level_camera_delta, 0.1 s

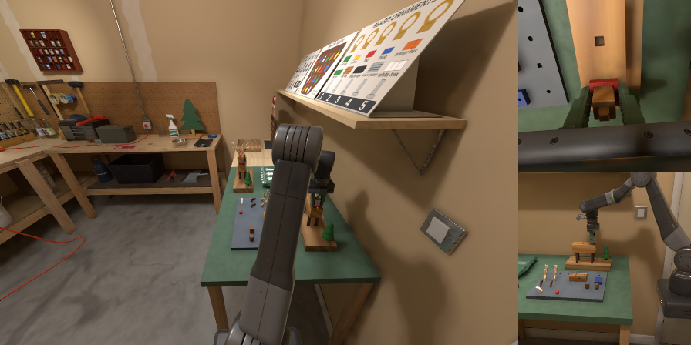R 270 511 649, 1 100 1, 100 -1 -1, 33. Base. Camera 693, 0 47 88, 100 0 0

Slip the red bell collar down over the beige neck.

R500504500500500500467
